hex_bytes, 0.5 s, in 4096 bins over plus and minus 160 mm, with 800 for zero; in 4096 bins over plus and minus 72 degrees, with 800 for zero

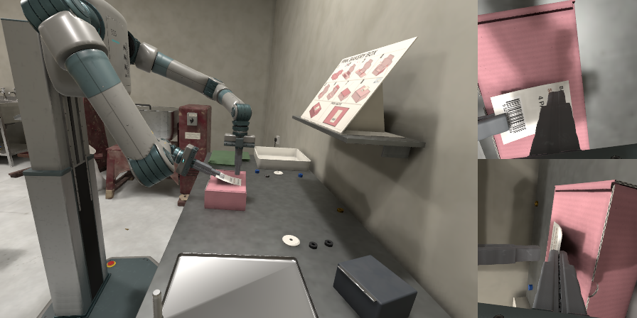R -74 348 923, 92 39 -2, -39 92 1, 0. L 14 339 943, -1 100 -2, 100 1 -2, 0. Base. Camera 461, 2 28 96, 100 -6 0

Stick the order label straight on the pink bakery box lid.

80787F816800800800FFF7758239567FE8167FFFFF800800800
